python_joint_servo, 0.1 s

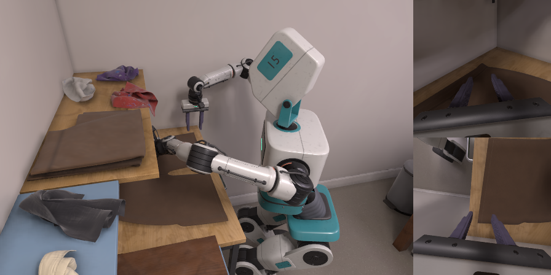R joints 130 42 -125 97 -69 85 -69, 483 -275 842, 5 -13 -99, 92 39 0, 55. L joints 109 7 -126 76 -138 39 97, 736 -3 826, 86 -19 -47, -22 -98 0, 55. Torso joints 157. Base. Camera 241 902 1575, 12 -82 -55, -99 -16 3
right.servo_j([2.274, 0.729, -2.177, 1.684, -1.204, 1.489, -1.197])
right.gripper.move(0.055)
left.servo_j([1.900, 0.129, -2.202, 1.334, -2.401, 0.677, 1.693])
left.gripper.move(0.055)
torso.move(0.157)
base.move(0.000, 0.000, 0.000)

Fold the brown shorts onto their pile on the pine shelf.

right.servo_j([2.237, 0.710, -2.174, 1.606, -1.214, 1.485, -1.257])
left.servo_j([1.848, 0.068, -2.200, 1.174, -2.343, 0.616, 1.613])
